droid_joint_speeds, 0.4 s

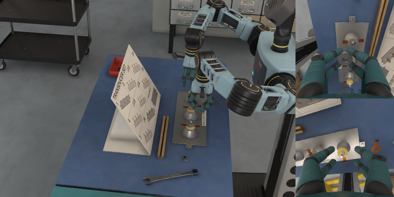R joints 105 50 -97 123 -78 85 0, 385 -128 106, 0 7 -100, -30 -95 -7, 46, tips 19 -31 131, 19 31 131, -19 31 131, -19 -30 131. L joints 121 43 -106 124 -68 83 71, 362 114 137, 0 0 -100, 99 -11 0, 8, tips 20 12 129, 19 -12 129, -19 -15 130, -19 15 130. Torso joints 591. Base. Camera 565 1517 1164, 1 -82 -58, -100 -2 2

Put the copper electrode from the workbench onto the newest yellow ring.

[-0.08, 1.03, -0.01, 0.23, 0.26, -0.37, 0.87, 0.59, 0.000, 0.000, 0.000, 0.000, 0.000, 0.000, 0.000, 0.000, 0.000, 0.000, 0.000, 0.000, 0.00, 0.01, 0.00, 0.00, 0.00, 0.00, -0.01, 1.00, 0.000, 0.000, 0.000, 0.000, 0.000, 0.000, 0.000, 0.000, 0.000, 0.000, 0.000, 0.000, 0.001, 0.000, 0.000, 0.000]
